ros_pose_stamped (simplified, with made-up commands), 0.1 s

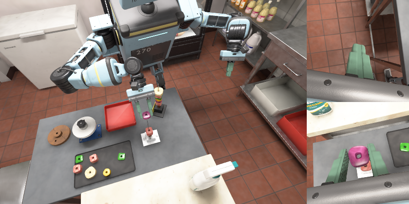R 557 -191 273, 70 -6 -71, -9 -100 0, 34. L 465 317 231, 46 -21 -86, -43 -90 -1, 0. Base. Camera 887 -255 824, -56 17 -81, 36 93 -5
right_pose: {position: {x: 0.5573, y: -0.1912, z: 0.2727}, orientation: {x: 0.924, y: -0.041, z: 0.381, w: 0.016}}
right_gripper: {position: 0.0342}
left_pose: {position: {x: 0.4649, y: 0.3170, z: 0.2306}, orientation: {x: 0.941, y: -0.212, z: 0.257, w: 0.055}}
left_gripper: {position: 0.0000}
base: {forward: 0.0000, left: 0.0000, turn_left: 0.000}

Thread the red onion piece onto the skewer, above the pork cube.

right_pose: {position: {x: 0.5564, y: -0.1913, z: 0.2607}, orientation: {x: 0.924, y: -0.040, z: 0.381, w: 0.015}}
right_gripper: {position: 0.0327}
left_pose: {position: {x: 0.4651, y: 0.3174, z: 0.2308}, orientation: {x: 0.941, y: -0.212, z: 0.257, w: 0.055}}
left_gripper: {position: 0.0004}
base: {forward: 0.0000, left: -0.0001, turn_left: 0.000}
